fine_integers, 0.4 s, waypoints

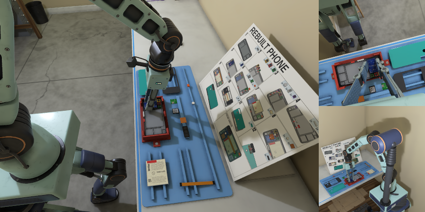R 363 194 48, -23 6 -97, -1 100 7, 29. Camera 369 -263 578, 4 63 -78, 99 -11 -3
36302,19363,4750,249,-29107,-960,2910

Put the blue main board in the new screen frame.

36312,19306,4424,236,-29110,-959,2640
